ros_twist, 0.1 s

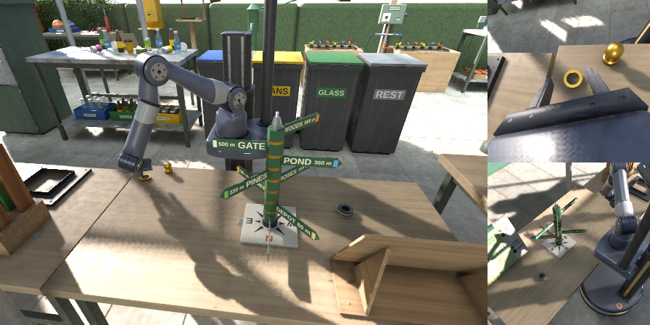R 252 -379 74, -71 -28 -64, -36 93 -1, 65. Base. Camera 1167 200 729, -84 -11 -54, -13 99 0

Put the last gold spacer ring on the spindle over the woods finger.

twist: {linear: {x: -0.074, y: -0.024, z: -0.049}, angular: {x: 0.06, y: -0.06, z: 0.00}}
gripper: {position: 0.065}
cmd_vel: {linear: {x: 0.000, y: 0.000}, angular: {z: 0.00}}
